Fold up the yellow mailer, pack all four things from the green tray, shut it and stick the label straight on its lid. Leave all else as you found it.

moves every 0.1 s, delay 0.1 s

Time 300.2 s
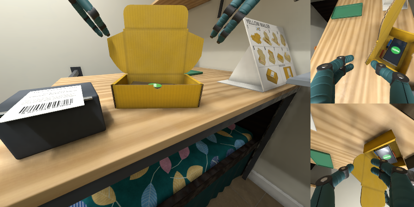C525 R549491340459580544443515419040t500471645i512528647m488528646e629464268 L462489352544578544553517417039t500529645i512472646m488472646e385448272 E500525

R489491540502495500500
R491496527
R496499509
hold
hold
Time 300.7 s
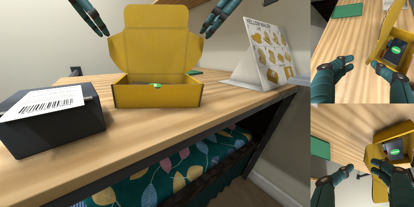C525 R546487354454578542452518414040t500471645i512528647m488528646e622466278 L462489352544578544553517417039t500529645i512472646m488472646e385448272 E500525

hold
hold
R493512499502499500500 L508511499501500499500
R485523498503498499500 L516522499501499499500
R482526497 L519526499500498499500e507506510
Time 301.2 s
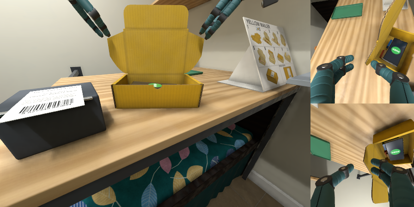C525 R545489354454578543452520414040t500471645i512528647m488528646e622467278 L464491352544578545553518417039t500529645i512472646m488472646e385448273 E500525

R484522498500501501500e496507504 L518522500500498498500e507503509
R490513498497507504500 L512513499497493495500
R494503497494512506500 L506503499494488493500
R496500498492514508500 L503499499492487492500
R497498499491514509500 L502498499492487492500
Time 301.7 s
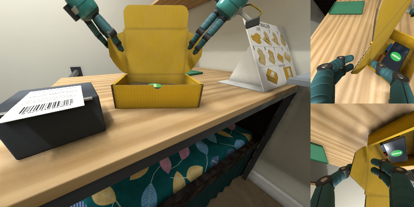C525 R538499352455577545444515418040t500471645i512528647m488528646e620471279 L471500352544577546563510423039t500529645i512472646m488472646e388450276 E500525

R498498499491514508500 L502498500492486492500
R498498498492514508500 L502498500492486492500
R498498498492514508500 L502498499492486491500
R498498498492514508500 L502498499493487491500
R497498498492514508500 L501498499493487492500
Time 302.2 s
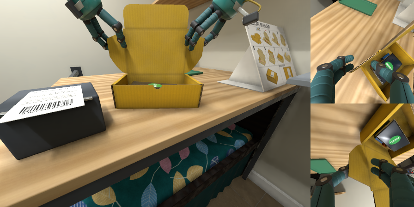C525 R537497352454577545424492436040t500471645i512528647m488528646e619471280 L472499351544577546581488443039t500529645i512472646m488472646e388450277 E500525

R497498497491514508500 L501498499492486492500
R497498497491514508500 L502498498492486492500
R497498497492514508500t500500501 L502498498492487492500
R497498497492514508500 L502497498492487491500e500495499
R498499496491514508500 L501497498492486491500m500502500
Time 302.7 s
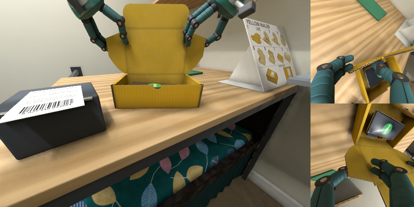C525 R535496350455577545412471462042t500470645i512528647m488528646e619471280 L473499350544577546589468469040t500529645i512472646m488470646e389450277 E500525

R497499496491514509500t500502500 L501498497492486492500
R497499496492515509500t500503500 L500498497492486492500t500498500i500502500
R497498496492515508500t500503499 L500497497492486491500t500494499i500504499m500506499
R497498496492514508500 L501498497492486491500t500490498i500507499m500509498
R496498496492514508500t500503499e500497501 L501498496492486491500t500492498i500505499
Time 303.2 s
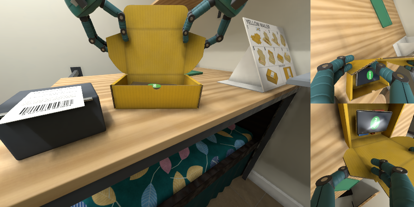C525 R534496348455577545412453493041t500470646i512528647m488528646e619472280 L473497349544577546587451499039t500528645i512474646m488468647e388449276 E500525

R496498497492514508500 L501498496492487492500t500496500m500508499
R497498498494510506500 L501499497494490495500t500500501i500501500m500506499
R497498499496506504500 L501499499497494497500t500501501i500499501m500505500
R492499498e490519508 L502500499498496497500m500504500
R491497498499502501500e477551515 L501499499498496497500t500501500i500498501m500503500
